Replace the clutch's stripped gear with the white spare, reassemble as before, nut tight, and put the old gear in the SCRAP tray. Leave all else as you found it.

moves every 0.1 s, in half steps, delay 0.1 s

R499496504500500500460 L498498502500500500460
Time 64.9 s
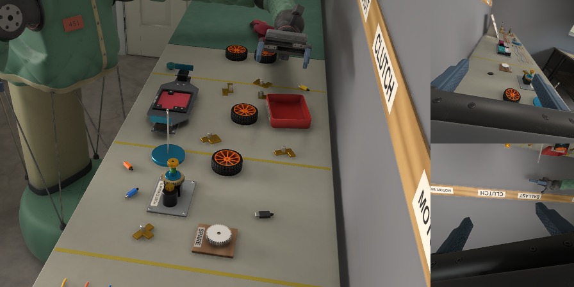C535 R393635474600507502496533594110e308743520 L551643541480507402402498520110e558658720

R505498503500502502460 L492498501502500500460
R511500502503504504460 L482498499506498499460
R518502501505506505460 L467498496510494498460
R525504502508508509473 L456496493512494500469e508406485
R529506501508510511500 L450496492514494500500e505414479
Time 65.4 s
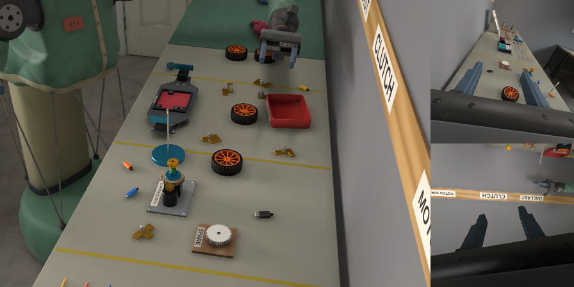C535 R397636474599511498498530595046e306741519 L545644540482513402402497517044e559644720

R533508501508510511500 L448502491516492499500e503440471
R539508502510510512500 L439500490518492499500e504472467
R543510503513512514500 L435504489520490499500e507518458
R545508502513514516500 L431502487522490498500e507522446
R553512501513516518500 L418500486526488500500
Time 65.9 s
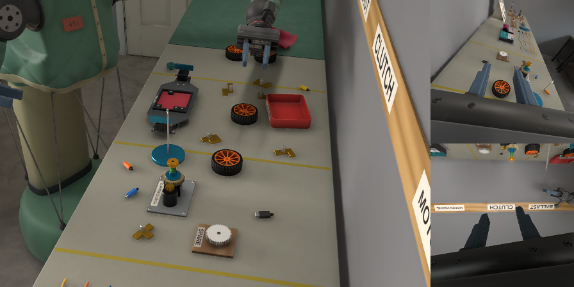C535 R408639474597524490505520598046e301734513 L530645536490529405401496509040e561639712

R563516501516520522500 L402500482530486499500
R569516502520522525500 L389500480534484498500e502458394
R569518502520522525500 L387502481534484498500e497444385
R570518504520522525500 L387502483534484496500e489436376
R570518504520522525500 L392504484534484496500e482436373
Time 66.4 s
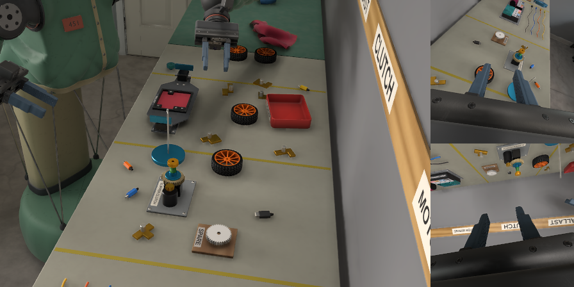C535 R425644474586546479520507598046e297714498 L503646530503555417400496494040e561628687

R565514503518520523500 L407500488530488499500e479440388
R558512504516518520500e516404440 L423500491524490500500
R554512507516518520500e521406444 L440498496518492499500
R550510506516516520500e532420448 L459496497512494498500
R549510504515516518500 L473496498508496499500
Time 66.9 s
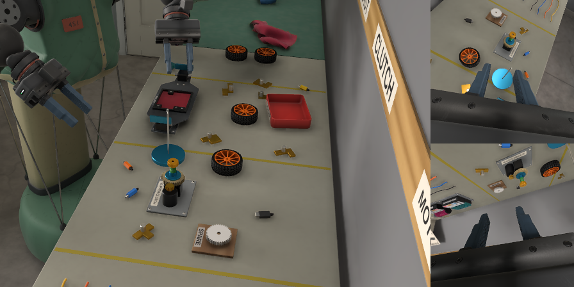C535 R440649474571565474536498593046e302689483 L485646527511570430401500485040e556615665

R552512505515516518500 L486498500504498501500
R560514506516518520500 L492498501
R564514507518520521500
R566514507518520523500
R568514507520520525500e619478474
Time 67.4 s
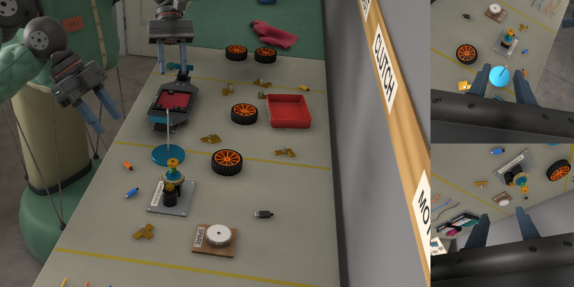C535 R455654475554580474552492585046e329687474 L483647526511572431401500484040e555614663

R568514507520522525500e599450473 L499496504
R564512507519522525500e581438474
R565514511519522525500e581438478
R566514509520522523500e582440484
R566514507520522523500e581440488
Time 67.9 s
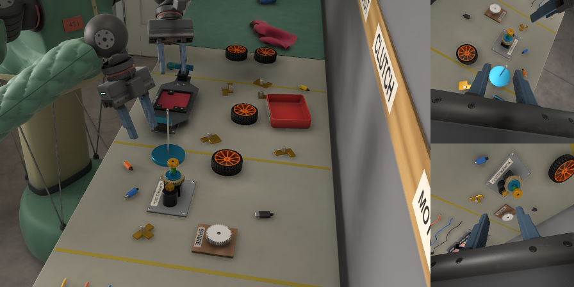C535 R471658476531593480568492573046e348675469 L483647527511572431401500484040e555613663

R560514508520522525500e582442492
R550516510520522525500e577452497
R534520508518520523500e559464500
R519520507516518520500e536470500
R507518507513516516500e520472499
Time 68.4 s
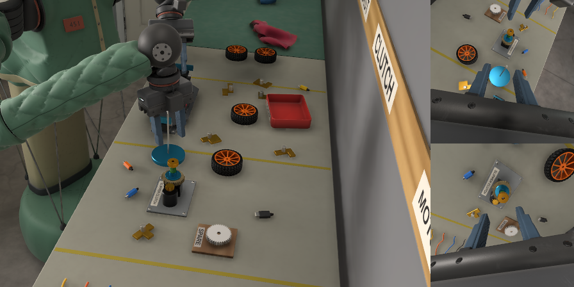C535 R485664477505600495583498556046e367658467 L483647527511572431401500484040e555613663

R501512506510510510500e516476499
R499504504505506505500e510488500
R499500504502502502500
hold
hold
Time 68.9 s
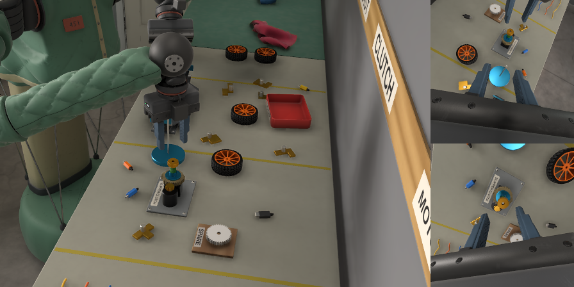C535 R485666478500600500586500551046e367655467 L483647527511572431401500484040e555613663

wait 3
R499494504 L499494504
R499492506
L499494504
hold
hold
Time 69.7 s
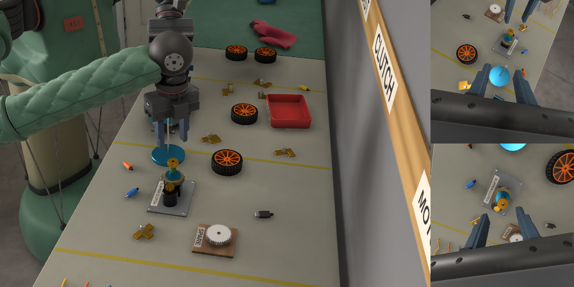C535 R485666478500600500586500551046e367655467 L483646527511572431401500484040e555613663

hold
R500504502500504500500e502496500
R500512502500508500500e502492500
R500524502500516500500e496490499
R501536504500524500500e489486498
R500546502500532500500e489486498
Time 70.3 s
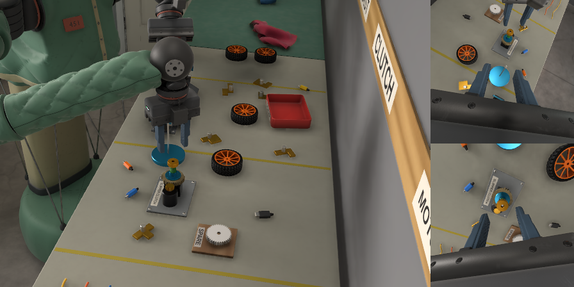C535 R485672478500600500591500542046e365651466 L483646527511572431401500484040e555613663

R500544500500534500500e500500500
R500540502500532500500
R500532502500528500500
R498518502500522500500
R499508504500512500500
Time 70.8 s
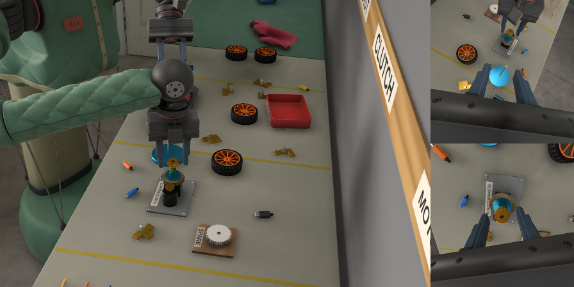C535 R485681478500600500599500517046e362652466 L483646527511572431401500484040e555613663

R501500504498506500500
R501498504
R500496502500500500500
hold
R498496502500500500460
